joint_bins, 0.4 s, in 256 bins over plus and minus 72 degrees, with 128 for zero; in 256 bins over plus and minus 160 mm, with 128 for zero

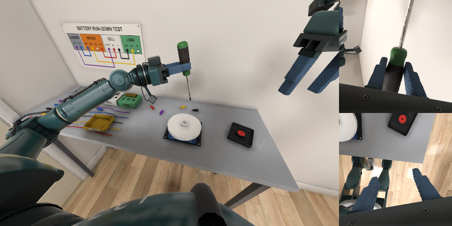R joints 133 44 -99 98 -55 107 38, 392 -199 1128, -1 -1 -100, 34 -94 0, 61. L joints 55 52 -46 117 107 -16 -20, 497 66 1120, 46 -87 15, 89 44 -12, 31. Torso joints 305. Base. Camera 111 20 1242, 74 19 -65, 25 -97 0

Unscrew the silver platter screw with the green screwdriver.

125 101 131 105 130 126 132 142 122 126 127 128 129 112 110 0 128 128 128 128
